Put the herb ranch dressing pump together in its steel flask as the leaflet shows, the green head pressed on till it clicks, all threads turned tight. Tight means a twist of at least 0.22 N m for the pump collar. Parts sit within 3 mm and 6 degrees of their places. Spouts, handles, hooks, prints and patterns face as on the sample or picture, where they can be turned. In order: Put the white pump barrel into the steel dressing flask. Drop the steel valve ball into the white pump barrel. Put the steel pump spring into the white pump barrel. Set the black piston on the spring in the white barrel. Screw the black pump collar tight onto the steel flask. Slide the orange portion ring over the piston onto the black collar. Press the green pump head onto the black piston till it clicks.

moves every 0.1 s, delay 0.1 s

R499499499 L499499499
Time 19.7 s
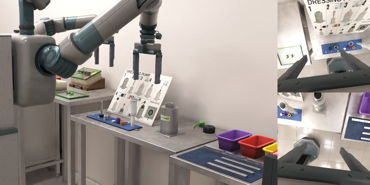C511 R512570698500600500569500427128e505476617 L451570838500600500569500427128e367515829

B502497497
B508490490
B516480481
B523469472
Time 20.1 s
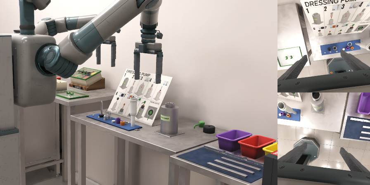C511 R516569694501600500567499425128e508476613 L459570836501600500567499425128e376516829

B529460464
B534453457
B537449453
B538447451
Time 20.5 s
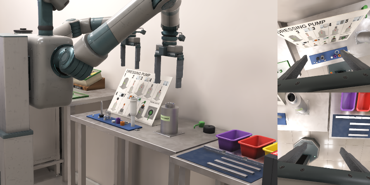C511 R542570671500600500557500418128e523476592 L502571818500600500557500418128e418515822

B538447451
B537449452
B534453456
B529460462
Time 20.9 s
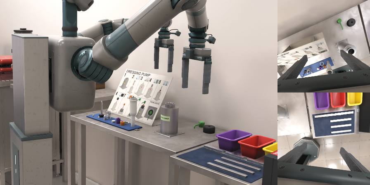C511 R566570642500600500545500411128e536476566 L547570793499600500545500411128e463515809

B523468470
B516478479
B509489489
hold
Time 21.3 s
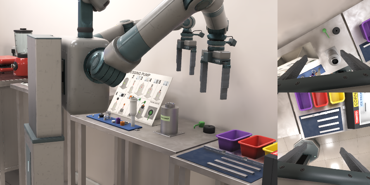C511 R576570626499600500539501408128e541476553 L567570778499600500539501408128e484515800

hold
hold
hold
hold
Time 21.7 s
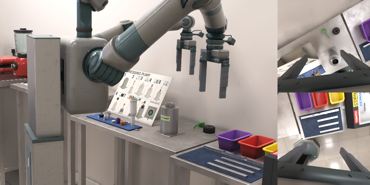C511 R574570627500600500539500408128e541476553 L565570780500600500539500408128e484515800

hold
hold
hold
hold
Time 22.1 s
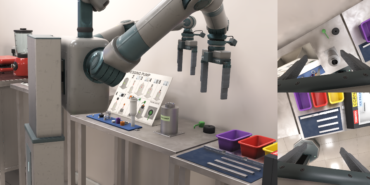C511 R575570627500600500539500408128e541476553 L566570779500600500539500408128e484515800

hold
hold
L498499499500500500460
L493501499500500500460
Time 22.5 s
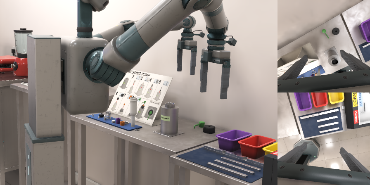C511 R575570627500600500539500408128e541476553 L566570779500600500539500408110e484515800

L486504499500500500460
L473509498500500500474
L460514497
L446519495
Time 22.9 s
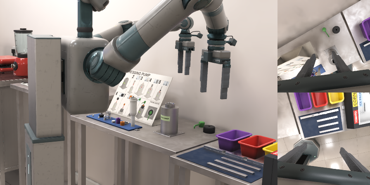C511 R575570627500600500539500408128e541476553 L560573779500600500539500408062e479517804

L436522494
L430524493e446514527
L428524493e444515525
L427525493e443514522
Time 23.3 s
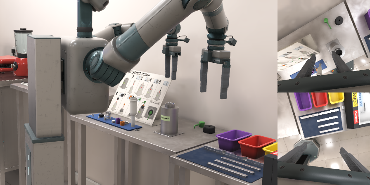C511 R575570627500600500539500408128e541476553 L540580777500600501539500408062e463521812

L427525493
L428526492
L428526492
L429527493
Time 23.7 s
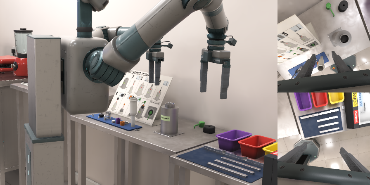C511 R575570627500600500539500408128e541476553 L519588775500600501539500408062e445526818

L433527493
L443525494e453516505
L456522495e463512503
L472519496
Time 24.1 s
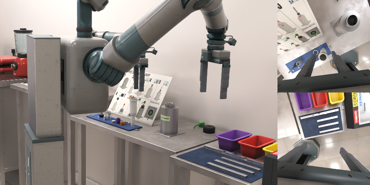C511 R575570627500600500539500408128e541476553 L500596774500600500539500408062e429532820

L485517498
L494512498500500500500
hold
hold
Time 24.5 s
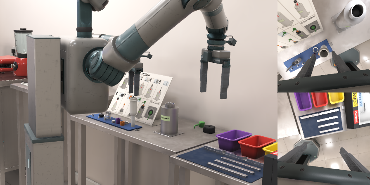C511 R575570627500600500539500408128e541476553 L497601773500600500539500408062e426534821

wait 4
L499498499
hold
hold
hold
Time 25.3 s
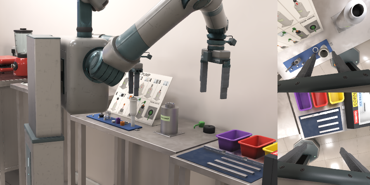C511 R575570627500600500539500408128e541476553 L497601773500600500539500408062e426534821

hold
L500505500
L500511499
L500517499
L499518499
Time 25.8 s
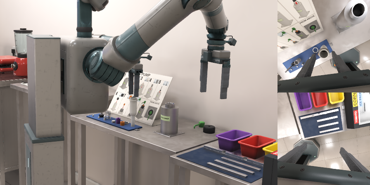C511 R575570627500600500539500408128e541476553 L497603773500600500539500408062e426535821

L499513499
L499507499
hold
hold
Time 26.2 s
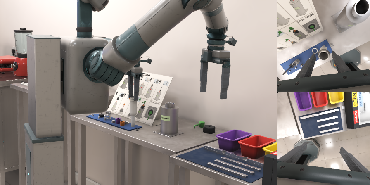C511 R575570627500600500539500408128e541476553 L497607773500600500539500408062e426536821

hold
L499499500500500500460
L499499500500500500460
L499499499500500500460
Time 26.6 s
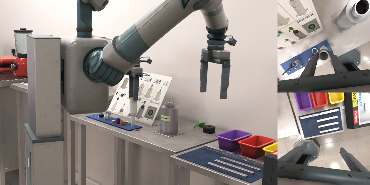C511 R575570627500600500539500408128e541476553 L497607773500600500539500408037e426536821

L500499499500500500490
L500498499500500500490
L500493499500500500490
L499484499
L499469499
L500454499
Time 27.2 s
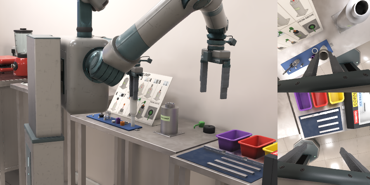C511 R575570627500600500539500408128e541476553 L497604773500600500539500408038e426535821

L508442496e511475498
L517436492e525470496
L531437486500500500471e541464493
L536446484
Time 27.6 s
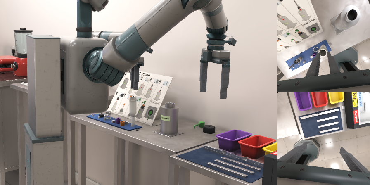C511 R575570627500600500539500408128e541476553 L500588772500600500540500408027e431527820

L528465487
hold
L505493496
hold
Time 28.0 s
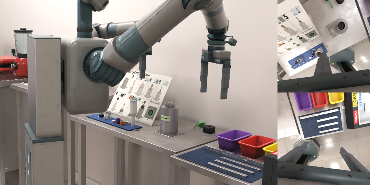C511 R575570627500600500539500408128e541476553 L508577769500600500540500408000e440521818

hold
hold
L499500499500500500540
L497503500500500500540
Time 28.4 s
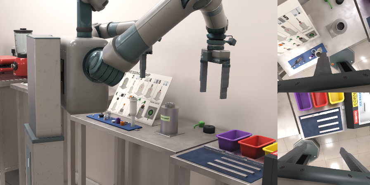C511 R575570627500600500539500408128e541476553 L508577768500600500540500408000e440521818

L494508501500500500540
L488517504500500500523
L482526506
L476537509
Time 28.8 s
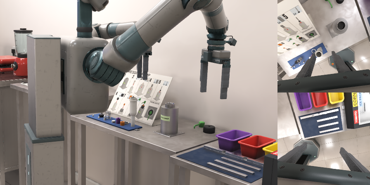C511 R575570627500600500539500408128e541476553 L507580769500600500540500408062e437524819

L473543510
L475545510
L479541507
L486532504
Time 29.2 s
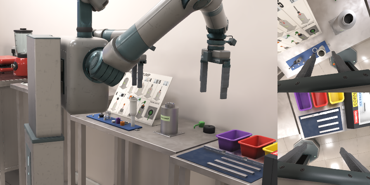C511 R575570627500600500539500408128e541476553 L499593772500600500540500408062e428532820

L493523502e492507501
L497513500
hold
hold
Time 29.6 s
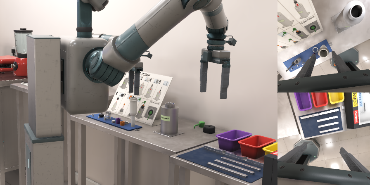C511 R575570627500600500539500408128e541476553 L497600773500600500540500408062e426534821

hold
hold
L499506500
L499512500
L499517500
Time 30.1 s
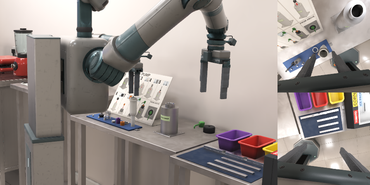C511 R575570627500600500539500408128e541476553 L497601773500600500540500408062e426534821

L499518500
L499514500
hold
hold
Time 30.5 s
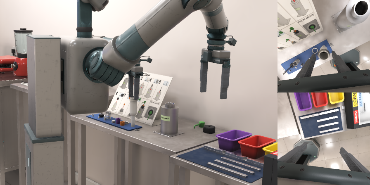C511 R575570627500600500539500408128e541476553 L497606773500600500540500408062e426536821

L499500499
hold
hold
L499499499500500500460
L499499499500500500460
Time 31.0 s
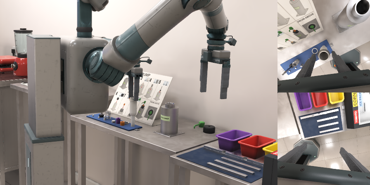C511 R575570627500600500539500408128e541476553 L497607773500600500540500408062e426536821

L499499499500500500460
L500499499500500500490
L500499499500500500490
L500499499500500500490
L499496499
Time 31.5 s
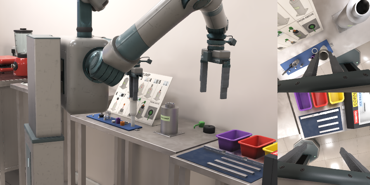C511 R575570627500600500539500408128e541476553 L497607773500600500540500408037e426536821

L499491499
L499481499
L499468499
L502455498
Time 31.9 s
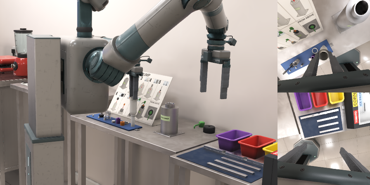C511 R575570627500600500539500408128e541476553 L497604773500600500540500408037e426535821

L506445497e511477497
L516441493e523472496
L527441487e535467494
L538445483
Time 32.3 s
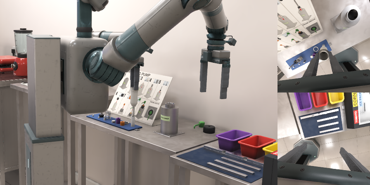C511 R575570627500600500539500408128e541476553 L499588773500600500540500408037e431527820

L546451479
L551456477
L555461476
L557465475
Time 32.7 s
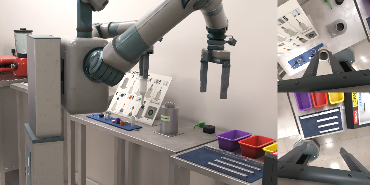C511 R575570627500600500539500408128e541476553 L513573767499600500540500408037e448518816

L559469474
L559474474e560477472
L558480475
L551489478
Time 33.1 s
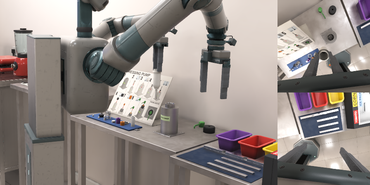C511 R575570627500600500539500408128e541476553 L532564759499600500540500408037e467510808

L539499483
L525508489
L513513495
L505513498
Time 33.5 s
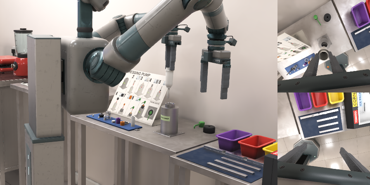C511 R575570627500600500539500408128e541476553 L544564753499600500540500408037e476510803

hold
hold
hold
hold
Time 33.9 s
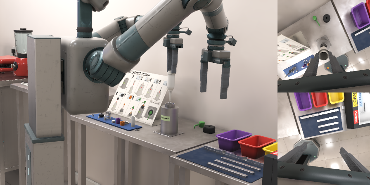C511 R575570627500600500539500408128e541476553 L545567753500600500540500408037e477511803

hold
hold
L498499500
hold
L498499500
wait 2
L498504500
L498510500
L498522501
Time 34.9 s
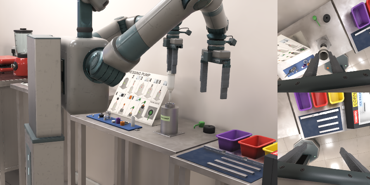C511 R575570627500600500539500408128e541476553 L545567753500600500540500408037e477512803

L498533501e502515504
L498542501
L498549500
L498552500
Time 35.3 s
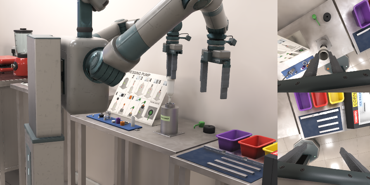C511 R575570627500600500539500408128e541476553 L545577754500600500540500408037e477517805

L499553500
L499551500
L499548500e505525502
L498540500e504519501
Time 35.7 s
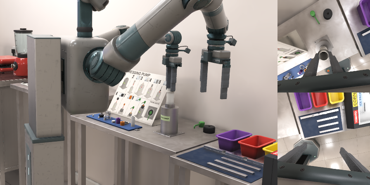C511 R575570627500600500539500408128e541476553 L545594754500600500540500408037e478526807

L498532499
L498523499
L499517500
L499510500
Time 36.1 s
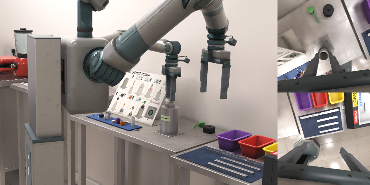C511 R575570627500600500539500408128e541476553 L544604754500600500540500408037e478530807

hold
hold
hold
L499500500501500500517
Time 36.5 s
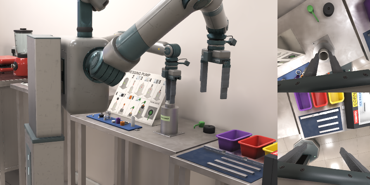C511 R575570627500600500539500408128e541476553 L545606754500600500540500408037e478531807

hold
hold
hold
L499498500
L499493500
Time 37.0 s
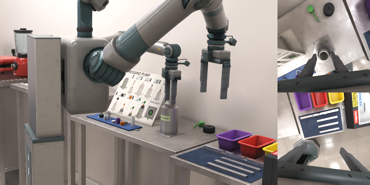C511 R575570627500600500539500408128e541476553 L545606754500600501540501408054e479530807

L498487500
L496481501
L491477503500499500500
L479478509499497500500
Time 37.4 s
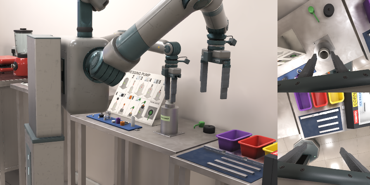C511 R575570627500600500539500408128e541476553 L544602754500600501540501408054e478528807

L466483517500496500500
L452490525500495500500
L442496530500494500500e440502524
L437501533500493500500e432505524
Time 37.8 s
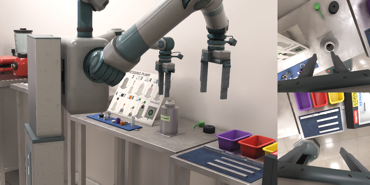C511 R575570627500600500539500408128e541476553 L532598760500600501544500410054e465527813

L434505534500493500500e428507521
L434509534500493500500
L434511534500493501500
L434513533500493501500
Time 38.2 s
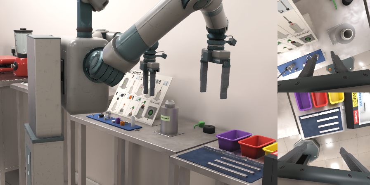C511 R575570627500600500539500408128e541476553 L512600771501600500551500414054e442530819

L435514533500493501500
L435516532500493501500
L436518532500493500500
L436520532500493500500
